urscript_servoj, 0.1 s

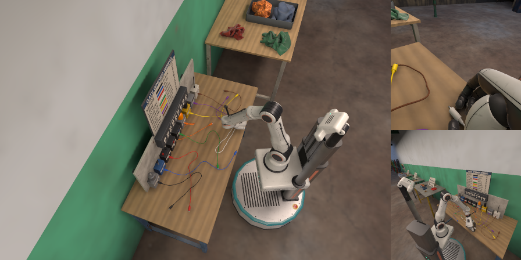R joints 37 17 130 -67 61 168, 293 -387 1, 18 -44 -88, -98 -13 -14, 13, tips 24 42 154, 25 91 156, 9 61 105, -14 57 94, -30 55 84. Torso joints 467. Base. Camera 560 721 1819, 2 -50 -87, -100 5 -5
servoj([0.6491, 0.2929, 2.2740, -1.1609, 1.0712, 2.9370])
rq_move(231)
set_thumb([0.024, 0.042, 0.154])
set_index([0.025, 0.091, 0.156])
set_middle([0.009, 0.061, 0.105])
set_ring([-0.014, 0.057, 0.094])
set_little([-0.030, 0.055, 0.084])
set_torso([0.467])
set_base([0.000, 0.000, 0.0000])

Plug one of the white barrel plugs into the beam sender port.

servoj([0.6503, 0.3008, 2.2721, -1.1590, 1.0642, 2.9420])
rq_move(230)
set_index([0.024, 0.091, 0.156])
set_middle([0.009, 0.062, 0.106])
set_ring([-0.014, 0.057, 0.093])
set_base([0.000, 0.000, 0.0005])
